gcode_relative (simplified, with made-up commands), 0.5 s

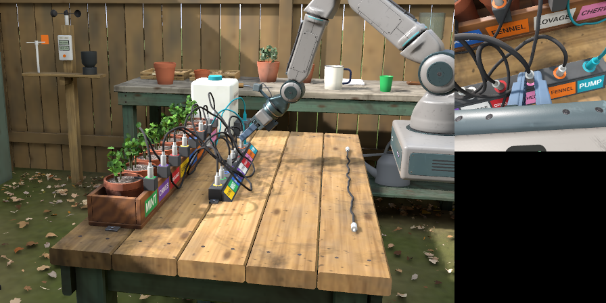R 633 -138 89, 70 -9 -71, -12 -99 0, 12. Base. Camera 324 1576 487, 20 -95 -25, -98 -21 1

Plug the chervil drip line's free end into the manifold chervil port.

G91 G1 X6.5 Y0.1 Z-7.9 A0.0 B0.0 C0.0 S0.0
